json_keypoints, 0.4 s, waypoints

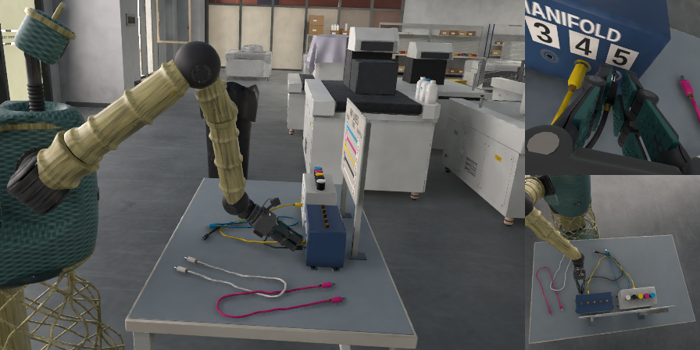R 796 -232 71, 78 -28 -56, -33 -94 0, 14. Base. Camera 265 -1497 726, 30 91 -30, 95 -30 3
{"arm": {"points": [701.8, -198.7, 138.3, 801.4, -216.0, 71.5, 790.2, -247.7, 71.5]}, "base": [0.0, 0.0, 0.000]}

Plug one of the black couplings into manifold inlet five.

{"arm": {"points": [710.9, -200.8, 138.6, 808.2, -224.5, 71.7, 801.6, -243.4, 71.8]}, "base": [-0.1, 0.0, 0.000]}
